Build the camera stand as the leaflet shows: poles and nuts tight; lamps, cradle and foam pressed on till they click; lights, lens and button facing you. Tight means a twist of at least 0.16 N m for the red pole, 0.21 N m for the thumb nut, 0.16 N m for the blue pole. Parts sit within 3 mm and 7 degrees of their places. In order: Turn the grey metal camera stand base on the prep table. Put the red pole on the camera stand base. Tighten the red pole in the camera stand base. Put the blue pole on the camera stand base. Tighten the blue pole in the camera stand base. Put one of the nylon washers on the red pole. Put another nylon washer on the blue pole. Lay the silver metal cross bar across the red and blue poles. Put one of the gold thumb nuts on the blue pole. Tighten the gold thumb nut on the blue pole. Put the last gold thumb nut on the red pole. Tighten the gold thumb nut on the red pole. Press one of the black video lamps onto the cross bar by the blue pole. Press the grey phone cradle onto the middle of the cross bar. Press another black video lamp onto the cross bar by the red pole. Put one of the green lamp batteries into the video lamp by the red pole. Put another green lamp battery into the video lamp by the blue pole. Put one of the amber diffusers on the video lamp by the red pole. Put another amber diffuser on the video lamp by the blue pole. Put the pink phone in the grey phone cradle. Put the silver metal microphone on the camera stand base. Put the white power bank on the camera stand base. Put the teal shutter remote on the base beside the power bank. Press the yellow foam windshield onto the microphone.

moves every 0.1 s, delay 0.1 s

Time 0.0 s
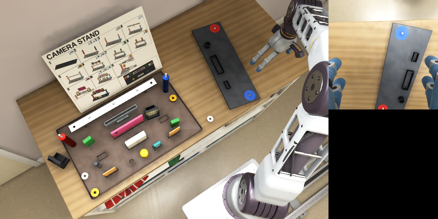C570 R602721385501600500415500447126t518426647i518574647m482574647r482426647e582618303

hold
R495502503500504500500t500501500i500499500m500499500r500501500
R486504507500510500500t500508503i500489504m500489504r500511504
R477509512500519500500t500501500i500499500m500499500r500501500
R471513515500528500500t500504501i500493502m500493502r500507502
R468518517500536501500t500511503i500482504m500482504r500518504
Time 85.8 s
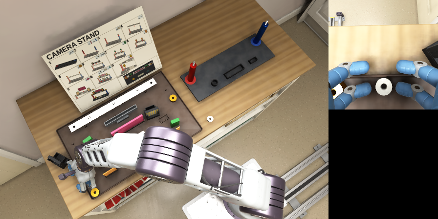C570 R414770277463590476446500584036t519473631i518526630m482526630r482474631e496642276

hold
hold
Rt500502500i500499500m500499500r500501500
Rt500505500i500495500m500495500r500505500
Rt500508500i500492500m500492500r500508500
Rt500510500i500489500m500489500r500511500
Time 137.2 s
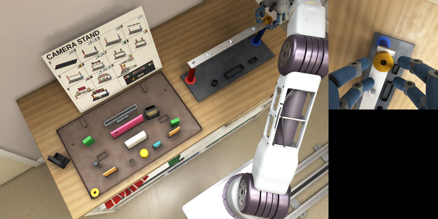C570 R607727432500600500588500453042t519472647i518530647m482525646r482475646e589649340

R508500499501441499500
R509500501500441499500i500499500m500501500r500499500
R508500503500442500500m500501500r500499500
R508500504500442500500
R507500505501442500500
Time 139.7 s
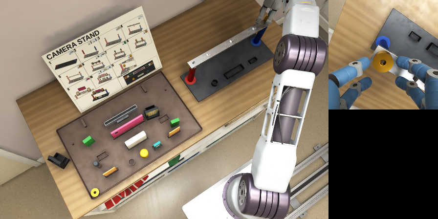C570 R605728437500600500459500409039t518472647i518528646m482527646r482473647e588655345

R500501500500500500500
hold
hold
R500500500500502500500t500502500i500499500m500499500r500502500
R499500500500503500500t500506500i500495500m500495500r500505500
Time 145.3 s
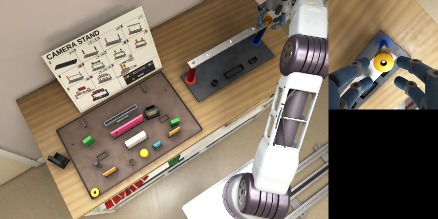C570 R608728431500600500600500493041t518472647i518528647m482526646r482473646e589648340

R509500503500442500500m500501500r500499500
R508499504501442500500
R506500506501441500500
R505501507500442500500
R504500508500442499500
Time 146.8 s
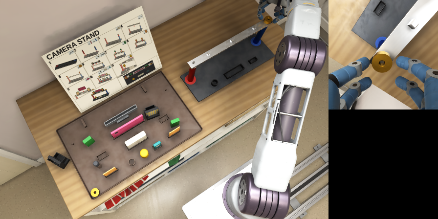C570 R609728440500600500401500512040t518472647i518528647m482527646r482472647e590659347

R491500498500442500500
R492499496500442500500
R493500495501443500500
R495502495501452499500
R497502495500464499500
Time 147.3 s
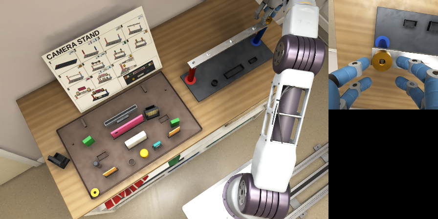C570 R605728438500600500438500422040t518472647i518528647m482527646r482472647e588655345

R499503497500480500500
R500502499500492500500
hold
hold
R500500501500502500500t500503499i500498500m500499500r500502500
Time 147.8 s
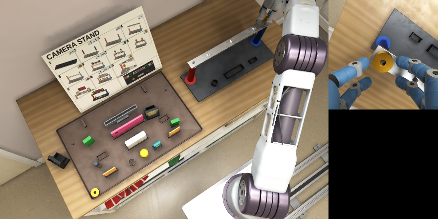C570 R605729437500600500459500409040t518472647i518528647m482527646r482472647e588655345

R499500501500503500500t500506499i500495500m500495500r500505500
R499500501500504500500t500509500i500491500m500492500r500508500
R500500501500504500500t500505500i500495500m500490500r500505500
R501500501500505500500t500501500i500495500m500496500r500505500
R501500501500508500500t500499500i500500499m500496500r500505500
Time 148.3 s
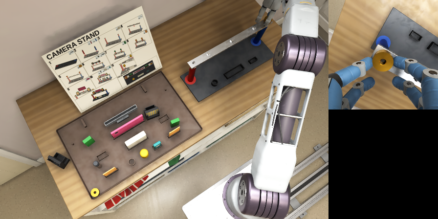C570 R605729438500600500454500411028t518478647i518523647m482519646r482479647e588655345

R501500502500516501500t500506498i500492497m500496498r500506498
R502500503500526501500t500512497i500485495m500489496r500512496
R505500504499541500500t500515495i500480493m500485493r500515493
R507500504499553500500t500510496i500487496m500493497r500506497
R509500503500560500500t501512496i500487496m500497499r500503499
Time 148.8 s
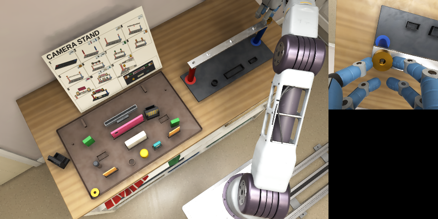C570 R606729439500600500419500442025t518478647i518520646m482507642r482493642e589658347

R510500501500562500500t501513496i500485495m500498500r500502500
R510500499499562501500t501515495i500483494m500496499r500504499
R509500497499562501500
R508500495499562501500
R506500493499562500500
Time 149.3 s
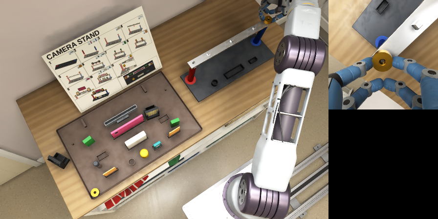C570 R611729440500600500410500545025t518479647i518520646m482506642r482493642e591660347

R504500491500562500500
R502500490500562500500
R500500490500562501500
R497500490500562501500
R495500491500562501500
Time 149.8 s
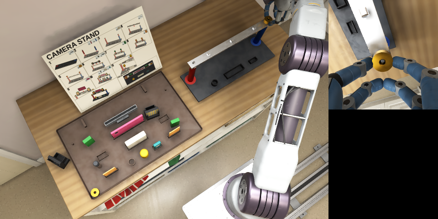C570 R614729436501600500498500600026t518479647i518521646m482506642r482493642e592654344

R493500492500562501500
R491500493500562501500
R489500495500562501500
R488500497500562501500
R488500499500562501500
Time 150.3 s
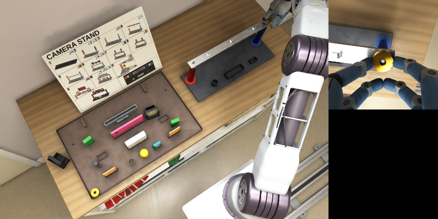C570 R611729431500600500588500547026t518479647i518521646m482506642r482493642e590649340

R488500502500562500500
R488500504500561500500
R489500506500561500500
R491500507500562500500
R493500509500562500500
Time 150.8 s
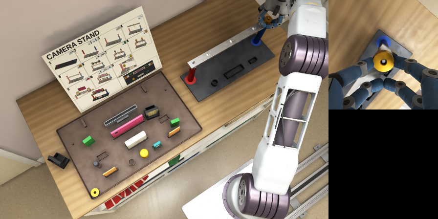C570 R606729431500600499583499444025t518481646i518522646m482506642r482493642e588649341

R495500509501560500500
R497500509501551500500
R499500507500539500500i499480493
R500500504500522500500
hold
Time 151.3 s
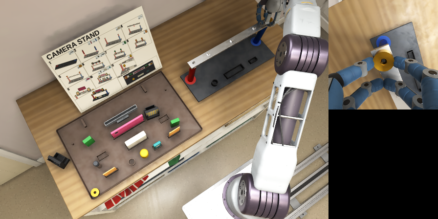C570 R604729435500600500509500400025t518480646i518522646m482506642r482493642e587652343

hold
hold
R501500500500501500500t500506498i500490497m500498499r500502499
R501500501500502500500t500499500i500499500m500499500r500501500
Ri500501500m500501500r500499500
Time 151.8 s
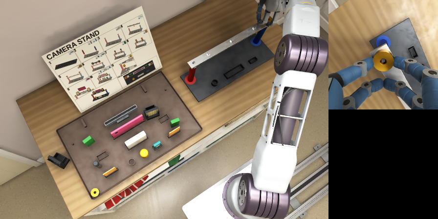C570 R604729435500600500505500400027t518479647i518522647m482507642r482493642e587653344

R501500500500496500500
R501499498500487500500t500499500i500501500m500501500r500499500
R501497496501476500500m500502500r500498500
R502497494501461500500t500495500i500504500m500506501r500494501
R503499493500449500500t500493500i500507500m500515503r500485503
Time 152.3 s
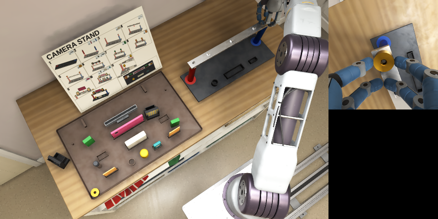C570 R604728434500600500537500407032t518477647i518525647m482509642r482490642e587651342

R505500494500443500500t500495500i500505500m500516504r500485504
R507500494500442500500i500502500m500513503r500487503
R508500495500442500500i500499500m500508502
R508500497500442500500i500498500r500496501
R508500499501442500500
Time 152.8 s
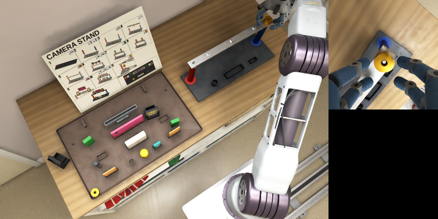C570 R608728431500600500598500482041t518472647i518529647m482526647r482474646e589649340

R509500501501442500500r500498500
R508500502501442499500m500501500
R508500504500441499500
R507500506500441500500
R506501507500442500500
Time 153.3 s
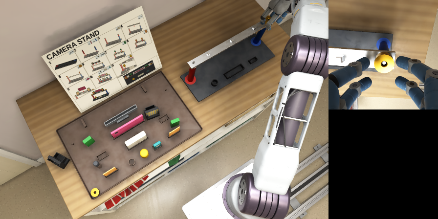C570 R612728433500600500565500576040t518472647i518528647m482527647r482472646e591651342

R504500508501442500500
R502500508500442499500
R500501509500442499500
R498499509500442500500
R497500508500442500500
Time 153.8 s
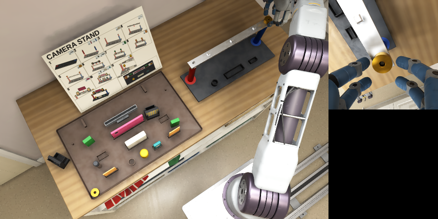C570 R613728437500600500469500595040t518472647i518528647m482528647r482472646e592657345

R495500508501442500500
R493500506501441500500
R493501505500441500500
R492500503500442499500
R491500502501442499500
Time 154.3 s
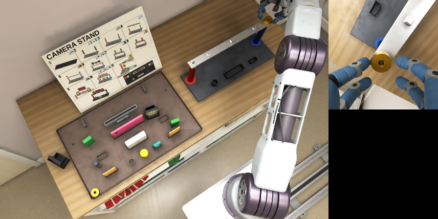C570 R610728440500600500402500522040t518472647i518528647m482528647r482472646e590660348

R491499499501442500500
R492500498500442500500
R492500496500442500500
R493501495500444499500
R495501494500452499500
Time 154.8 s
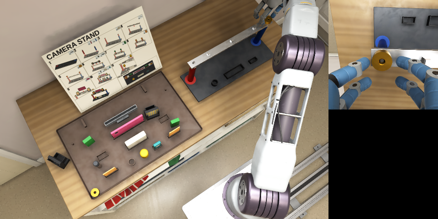C570 R605728439500600500431500428040t518472647i518528647m482528647r482472646e588657346

R497502495500463500500
R498502498500479500500
hold
hold
hold
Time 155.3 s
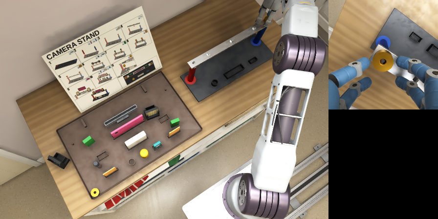C570 R604729438500600500459500409040t518472647i518528647m482528647r482472646e587655345

R501500499500502500500t500502500i500498500m500498500r500501500
R501500499500503501500t500506500i500494500m500495500r500505500
R501500500500504501500t500509500i500491500m500491500r500508500
R501500501500504500500t500505500i500494500m500495500r500510500
R501500500500505500500t501500500i500494500m500495500r500505500
R501500500500508500500t500499499i500499499m500496500r500505500
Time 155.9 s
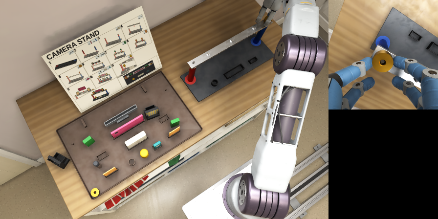C570 R605729438500600500454500411029t518477647i518523647m482521647r482480647e588655345

R502500502500516500500t500507498i500492497m500493498r500505498
R502500504500526500500t500514496i500486495m500487495r500511496
R504500504500541500500t500515495i500483494m500487494r500512494
R506500504500553500500t500509498i500489497m500496499r500503499
R508500504500560500500t500508498i500491497m500502501r500498501
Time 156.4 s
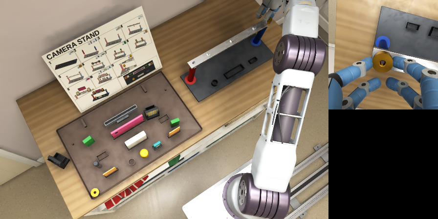C570 R606729439500600500419500442026t518478647i518520646m482507642r482492642e589657347

R509500502499562501500t500510497i500489496m500502501r500498501
R509500500499562501500t501511496i500487495m500499499r500501499
R509500498499562500500t501513496i500485495m500496498r500504498
R508500496500562500500t501513495i500483494m500495498r500505498
R507500494500562500500t500515495i500481493m500494498r500506498
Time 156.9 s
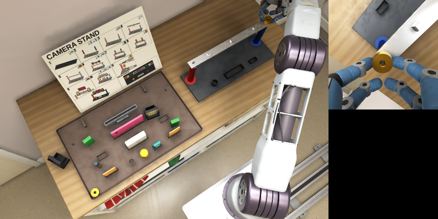C570 R611729439500600500411500545026t518479647i518521646m482507642r482492642e591659347

R505499492500561501500
R503500491500561501500t500514495
R502500490500562501500
R500499490499562500500
R497500491499562500500
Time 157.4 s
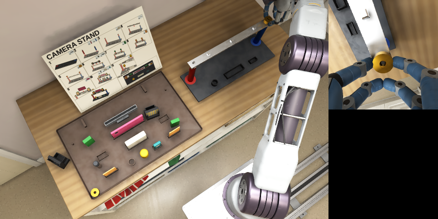C570 R614729435500600500499500600026t518479647i518521647m482506642r482493642e592654344

R495500491500561500500
R493499492500561501500
R492500494500562501500
R491500496500562501500
R490499497500561500500
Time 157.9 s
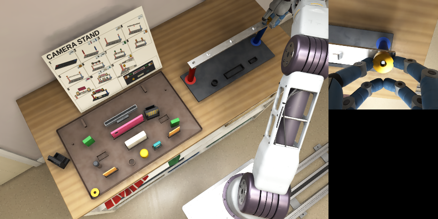C570 R611729431500600500588500547026t518479647i518521647m482506642r482493642e590649341

R489500499500561500500
R489500501500562500500
R490499503500562501500
R491500505500562501500
R493500507500561501500
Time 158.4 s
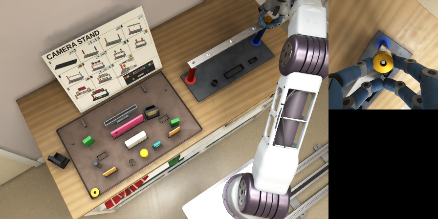C570 R606729432500600500582500443026t518479647i518521647m482506642r482493642e588649341

R494500508499560500500
R496500507499551500500
R498500506500539500500
R499499503501522500500
Rt500511496i500483494m500499499r500501499
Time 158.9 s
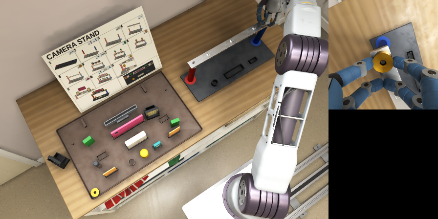C570 R604729435500600500509500400026t518479647i518521647m482506642r482493642e587652343

Rt500510496i500485495m500501500r500499500
R500500500t500512496i500483494m500499499r500501499
Rt500509497i500487496
R500500500500501500500t500503499i500495499m500499500r500501500
R500500500500502500500t500499500i500501500m500500501r500500501
R500500500500501500500m500501500r500499500
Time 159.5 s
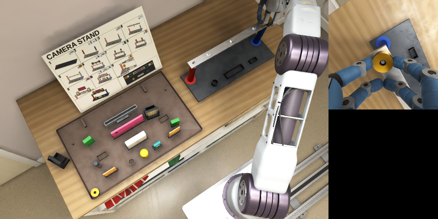C570 R604729435500600500505500400028t518478647i518522647m482507642r482492642e587652343

R500500500500497500500i500501500m500501500r500499500
R500498498500487500500t500499500i500501500m500502500r500498500
R501497496500475500500t500497500i500503500m500503500r500497500
R502498494500460500500t500493500i500507500m500511502r500489502
R504499493500448500500m500515503r500485503
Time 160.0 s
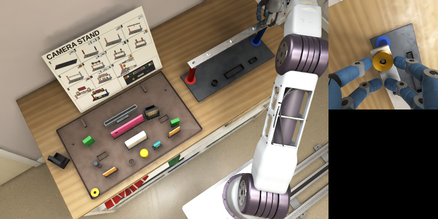C570 R605729434500600500538500407035t518474647i518526647m482511643r482488643e587651342

R506499493500441500500t500498499i500503499m500515503r500486503
R507500494500439500500t500501500i500499500m500511503r500490503
R508501496500439500500
R509500497501440500500i500499500r500497501
R509500499501440500500
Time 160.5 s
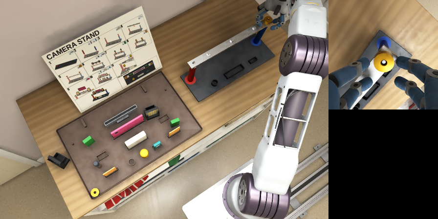C570 R608729431500600500599500487039t518472647i518528647m482527647r482473647e589649340

R509499501500439499500m500501500
R508500504500439499500
R508500505500440500500
R507501506500440500500
R505501507500439500500
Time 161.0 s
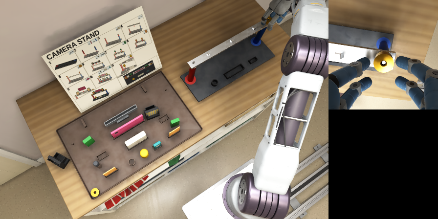C570 R612728433500600500559500581039t518472647i518528647m482527647r482473647e591651342

R503500509501439500500
R501500509501440500500
R499500509500440500500
R497500509500439499500
R496501508500439499500
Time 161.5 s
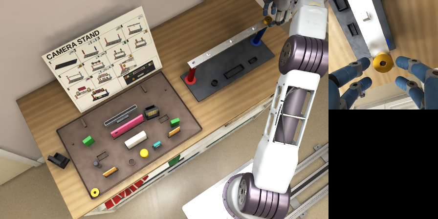C570 R613729437500600500457500590039t518472647i518528647m482528647r482473647e592657346

R494499507501440500500
R493500506500440500500
R492500504500439500500
R491500502501439500500
R490500500501440500500
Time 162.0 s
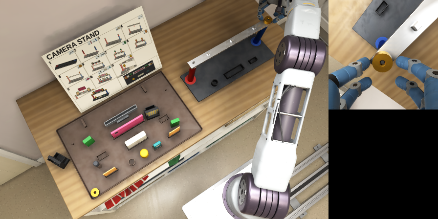C570 R609728440500600500400500505039t518472647i518528647m482528647r482473647e590659347

R491500498501440499500
R492500496500441499500
R494501495500450500500
R495502496500462500500
R498501498500479500500
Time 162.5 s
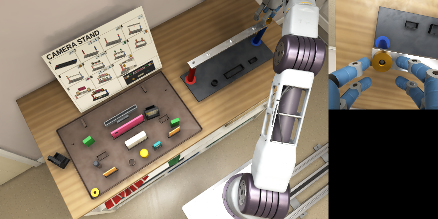C570 R605729438500600500436500423039t518472647i518528647m482528647r482473647e588656346

R499500499500492500500
hold
hold
R501500501500502500500t500502500i500498500m500498500r500502500
R501500501500503500500t500506500i500495500m500494500r500505500
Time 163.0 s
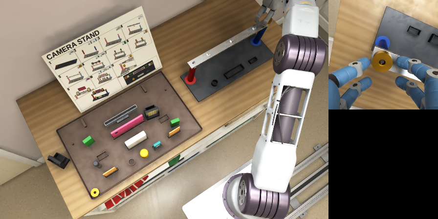C570 R605729438500600500441500419039t518473647i518527647m482527647r482473647e588656346

R501501501500504500500t500509500i500491500m500491500r500509500
R500500501500504500500t500506500i500495500m500495500r500505500
R500500501500505500500t500501500i500495500m500495500r500505500
R501500501500508500500t500504499i500496499m500497499r500503499
R502500502500515500500t500509497i500489497m500490497r500510497
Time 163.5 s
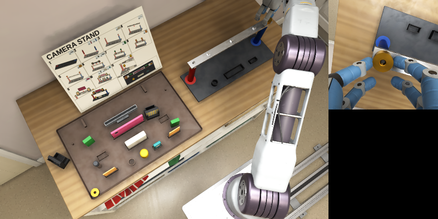C570 R605729439500600500434500425028t518478647i518522647m482519647r482481647e588657346

R503500502500524500500t501514495i500483494m500485494r500515494
R505500503500537500500t501515495i500480493m500485494r500515494
R507500503500549500500t500516494i500480492m500489495r500511495
R508500502499555500500m500494498r500505498
R508500501499556501500
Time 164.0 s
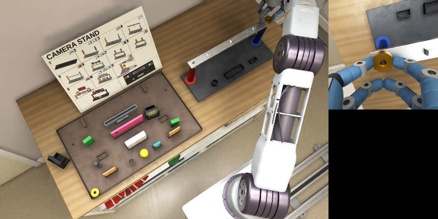C570 R608729440500600500401500484025t518479647i518521647m482506642r482494642e590659348

R508500499500556501500
R508500497500556500500
R507500496500556500500
R506500495500556500500
R504500493500557501500
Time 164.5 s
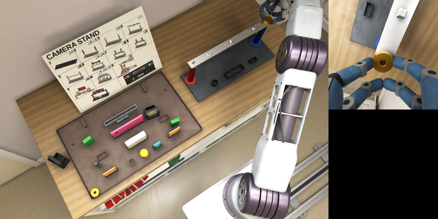C570 R612729439500600500433500574025t518479647i518521647m482506642r482493642e592658347

R503500492500557501500
R501500492500556501500
R500500492499554500500
R499500493499546500500
R498500495500535500500
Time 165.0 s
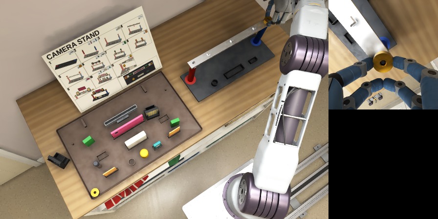C570 R614729434500600500520500598025t518480647i518521647m482506642r482493642e592654344

R498500498501520500500
R498500500500508501500
hold
R499500501500500500500
hold
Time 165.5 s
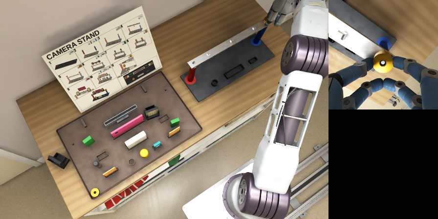C570 R613729434500600500538500592025t517479647i518521646m482506642r482493642e592653343

hold
R499500500500502500500t501518493i499476490m500492496r500509496
R499499500500508500500t501527488i499464482m500480489r500520489
R497499498500523500500t501531484i499459477m500476484r500525484
R495500496500537500500t501532484i499458477m500475484r500525484
